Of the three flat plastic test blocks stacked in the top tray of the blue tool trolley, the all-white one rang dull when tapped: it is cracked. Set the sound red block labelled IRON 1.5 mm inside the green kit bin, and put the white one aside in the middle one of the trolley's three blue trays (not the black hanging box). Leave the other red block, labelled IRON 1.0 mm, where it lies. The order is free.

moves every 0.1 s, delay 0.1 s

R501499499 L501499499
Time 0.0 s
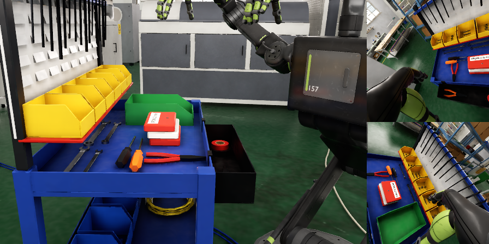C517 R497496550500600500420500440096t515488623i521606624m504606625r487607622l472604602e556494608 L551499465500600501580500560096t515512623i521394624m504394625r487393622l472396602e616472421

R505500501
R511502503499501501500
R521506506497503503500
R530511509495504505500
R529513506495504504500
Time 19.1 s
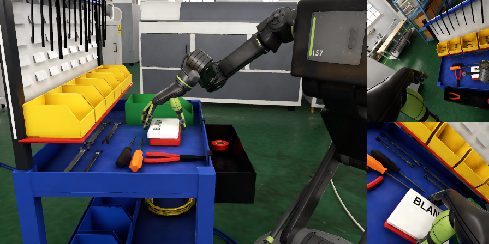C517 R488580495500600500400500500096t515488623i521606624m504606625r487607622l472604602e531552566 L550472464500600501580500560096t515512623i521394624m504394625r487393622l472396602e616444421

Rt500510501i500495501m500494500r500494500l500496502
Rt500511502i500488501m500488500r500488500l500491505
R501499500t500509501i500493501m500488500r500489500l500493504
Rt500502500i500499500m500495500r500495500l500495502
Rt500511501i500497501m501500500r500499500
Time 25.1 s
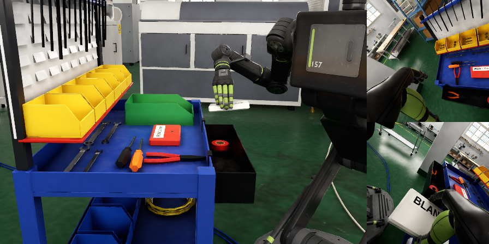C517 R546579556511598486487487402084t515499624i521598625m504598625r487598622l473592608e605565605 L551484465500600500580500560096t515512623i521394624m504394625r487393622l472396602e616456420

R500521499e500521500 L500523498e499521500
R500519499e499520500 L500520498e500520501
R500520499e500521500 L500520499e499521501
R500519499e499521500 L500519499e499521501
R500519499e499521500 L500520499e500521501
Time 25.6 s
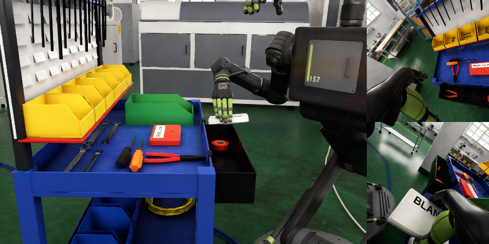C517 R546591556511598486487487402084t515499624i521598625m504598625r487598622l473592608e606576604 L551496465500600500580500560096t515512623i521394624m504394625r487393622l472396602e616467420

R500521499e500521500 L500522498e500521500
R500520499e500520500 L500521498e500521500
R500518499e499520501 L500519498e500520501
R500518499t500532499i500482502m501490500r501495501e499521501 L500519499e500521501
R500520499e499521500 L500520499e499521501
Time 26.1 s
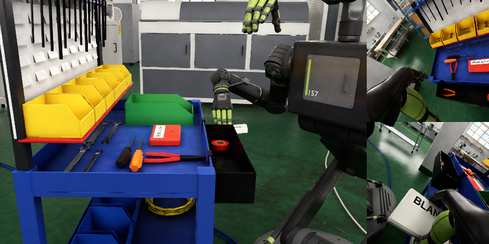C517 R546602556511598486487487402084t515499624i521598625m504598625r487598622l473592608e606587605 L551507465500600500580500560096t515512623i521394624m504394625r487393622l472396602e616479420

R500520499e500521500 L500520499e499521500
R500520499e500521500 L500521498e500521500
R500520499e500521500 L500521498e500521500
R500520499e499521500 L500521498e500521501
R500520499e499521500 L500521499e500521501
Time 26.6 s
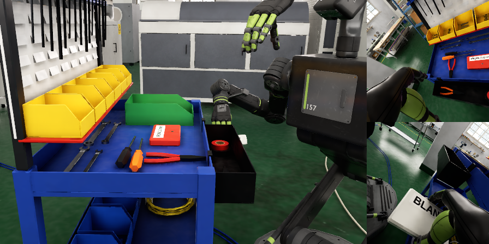C517 R546613556511598486487487402084t515499624i521598625m504598625r488598622l473593608e606599604 L551518465500600500580500560096t515512623i521394624m504394625r487393622l472396602e616490420

R500520499e499521500 L500521499e500521501
R500519499e499521501 L500520498e500521501
R500516499e497521502 L499517498e500521502
R500511499e497516502 L499512498e500516503
R499506499e498509501 L500507499e500509502
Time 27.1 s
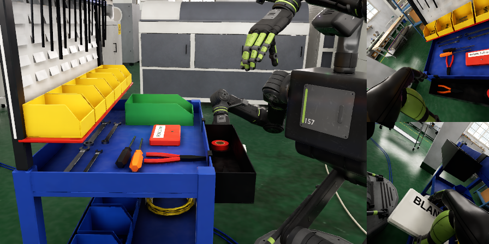C517 R546623556511598486487487402084t515499624i521598625m504598625r488598622l473593608e605609605 L551528465500600500580500560096t515512623i521394624m504394625r487393622l472396602e616501421

hold
R500500499
hold
hold
hold
R499506496500501500500
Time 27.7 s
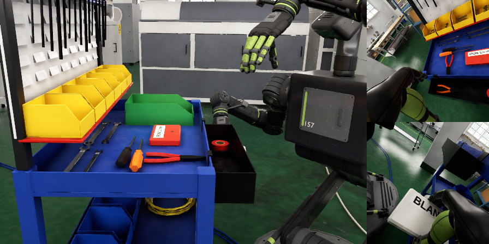C517 R546623556511598486487487402084t515499624i521598625m504598625r488598622l473593608e605610605 L551529465500600500580500560096t515512623i521394624m504394625r487393622l472396602e616501421

R499514491500503501500
R497522485501506502500
R495528480501508503500
R490533473499510504500
R485535468498511505500
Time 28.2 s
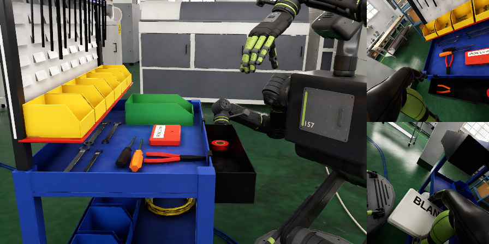C517 R544635549507599486478488403084t515499624i521598625m504598625r488598622l473593608e610616597 L551529465500600500580500560096t515512623i521394624m504394625r487393622l472396602e616501421

R480531464497512505500
R476525461496512506500e500519474
R472517461495511507500e493515480
R468511461495510508500e487516480
R465505461494509508500e479514485
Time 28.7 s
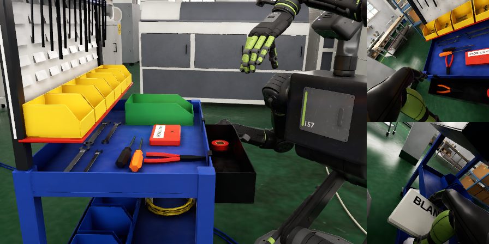C517 R531649530494598479460478411084t515499624i521598625m504598625r488598622l473593608e608626585 L551529465500600500580500560096t515512623i521394624m504394625r487393622l472396602e616501421

R463501462494508507500e476515483
R462497464494506506500e473517476
R461495464494505506500
R460495465494503505500
R459496466495501503500
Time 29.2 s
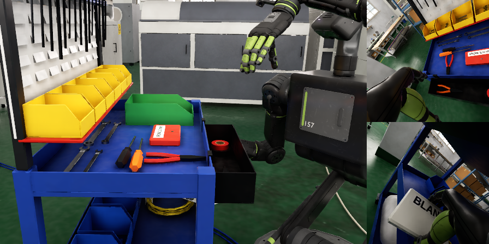C517 R511649510480593471453465419084t515499624i521598626m504598625r488598622l473593608e592634572 L551529465500600500580500560096t515512623i521394624m504394625r487393622l472396602e616501421

R458500468498497499500e450505475
R459506470502492495500e443499477
R466513475505490493500
R476518483509489492500
R484522490512490492500t501532499m499490500r500495501
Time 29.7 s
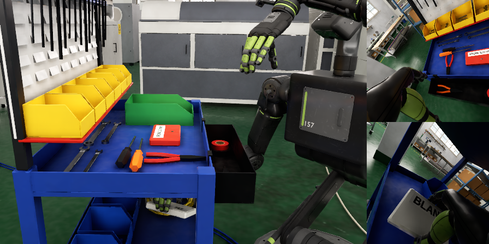C517 R491654495490595471460470413084t515499624i521598626m504598625r488598622l473593608e564633562 L551529465500600500580500560096t515512623i521394624m504394625r487393622l472396602e616501421

R489524494514491493500
R494525496515494496500
R497523497514496499500
R500519498511498501500
R501515499507499502500r500496500
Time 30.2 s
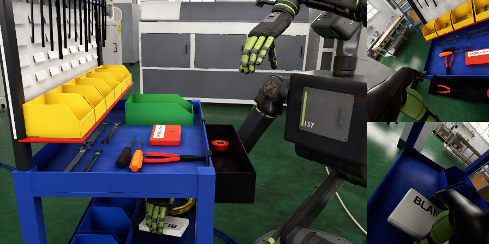C517 R487668493502600496470496405084t516499624i521598625m503598625r487598622l473593608e553629557 L551529465500600500580500560096t515512623i521394624m504394625r487393622l472396602e616501421

R501513499
R500511499501500501500
hold
R501501500
hold
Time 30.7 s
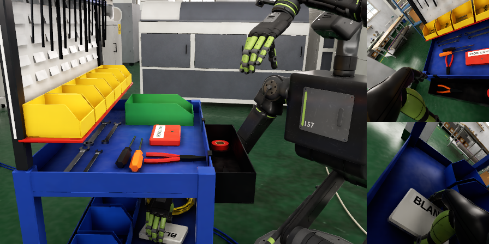C517 R487673493500600500471500404084t516499624i521598625m503598625r487598622l473593608e553629556 L551529465500600500580500560096t515512623i521394624m504394625r487393622l472396602e616501421

hold
Rt500516501i500491501m500495500r500498500l500501500
R501500500t501500500i500499500m500499500r500499500l500501500
Rt500498500i500502500m500502500r500502500l500502499
Rt500497500i500504500m500504500r500504500l500503499
Rt500492499i500504500m500508500r500507500l500508496
R500499500t500492499i500505499r500506500
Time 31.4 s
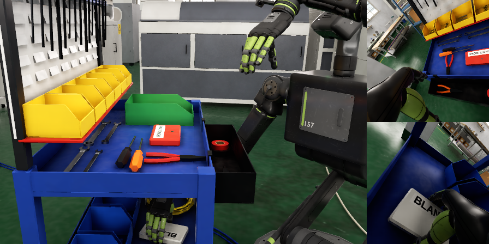C517 R487673493500600500471500404096t516493624i521603625m503603625r487603622l473596606e554629557 L551529465500600500580500560096t515512623i521394624m504394625r487393622l472396602e616501421

Ri500503499l499507496
Rl499506497
Rt499500500m501500500l499506497
hold
hold
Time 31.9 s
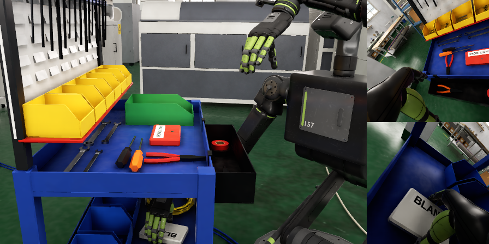C517 R487673493500600500471500404096t515488623i521606624m504607625r487606622l472605602e554629557 L551529465500600500580500560096t515512623i521394624m504394625r487393622l472396602e616501421

hold
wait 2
R501495500
R501488500
R500482501497501499500
R500478501492501499500
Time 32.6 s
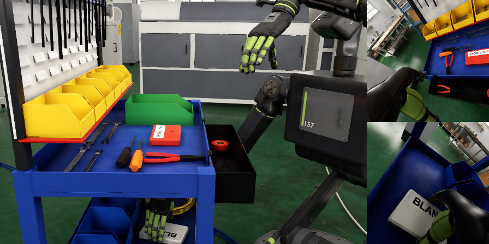C517 R487669493500600498470499405096t515488623i521606624m504607625r487606622l472605602e553629557 L551529464500600501580500560096t515512623i521394624m504394625r487393622l472396602e616501421

R502476502487502499500
R505472503485505502500e517507508
R508472505485507504500e526510509
R512473507486509507500e533511510
R519476512488511509500e542511513
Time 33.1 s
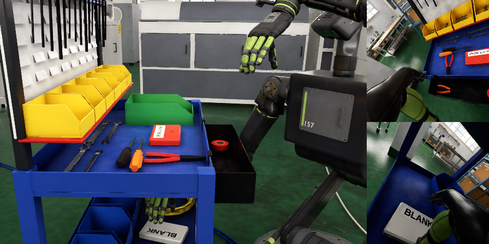C517 R490655494493596474462473412096t515488623i521606624m504607625r487606622l472605602e564633562 L551529465500600501580500560096t515512623i521394624m504394625r487393622l472396602e616501421

R527480518491512509500e552510515
R535486524495510507500e555506518
R540493530499506504500e554500521
R541499532503503500500
R540503533505500498500
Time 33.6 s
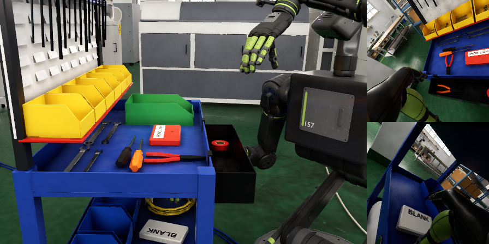C517 R507649508478593469453462420096t515488623i521606624m504607625r487606622l472605602e591634572 L551529465500600501580500560096t515512623i521394624m504394625r487393622l472396602e616501421

R540505534506497496500
R539504535506495494500e529482531
R537501536506493493500e524479531
R536497536506492493500e520476532
R532494534506491493500e515476530
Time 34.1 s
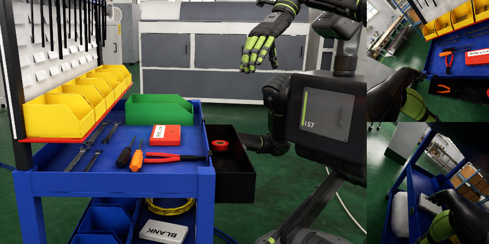C517 R528649527490597477458475413096t515488623i521606624m504607625r487606622l472605602e607624589 L551529465500600500580500560096t515512623i521394624m504394625r487393622l472396602e616501421

R527492530506492494500
R519491523504493495500
R512492515503495496500
R506494508501497498500
R503498503
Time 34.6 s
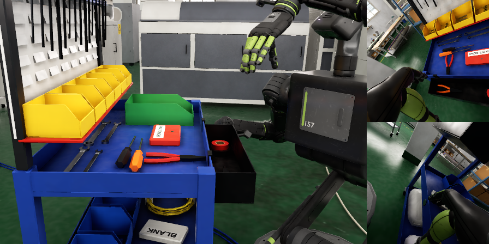C517 R538645538499598482466483407096t515488623i521606624m504607625r487606622l472605602e611615598 L551529465500600500580500560096t515512623i521394624m504394625r487393622l472396602e616501421

hold
hold
R499499499
hold
hold
R499500500
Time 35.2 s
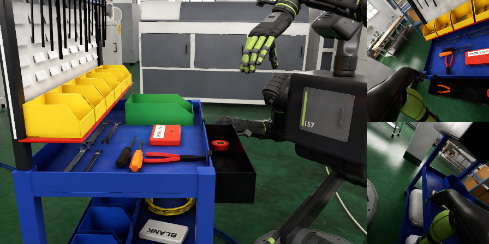C517 R538645538499598482466483407096t515488623i521606624m504607625r487606622l472605602e611615598 L551529465500600500580500560096t515512623i521394624m504394625r487393622l472396602e616501421

hold
hold
hold
hold
hold
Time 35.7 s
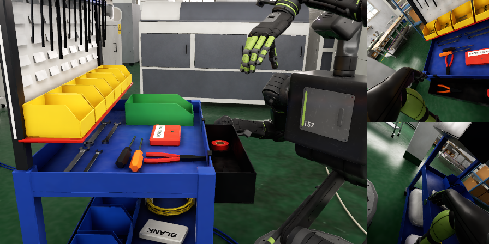C517 R538645538499598482466483407096t515488623i521606624m504607625r487606622l472605602e611615598 L551529465500600500580500560096t515512623i521394624m504394625r487393622l472396602e616501421

hold
hold
hold
hold
hold
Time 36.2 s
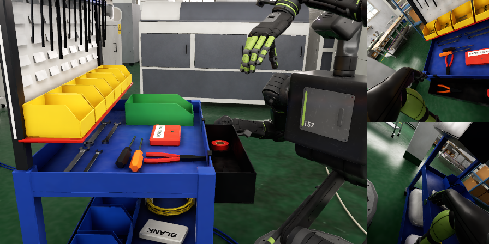C517 R538645538499598482466483407096t515488623i521606624m504607625r487606622l472605602e611615598 L551529465500600500580500560096t515512623i521394624m504394625r487393622l472396602e616501421

done
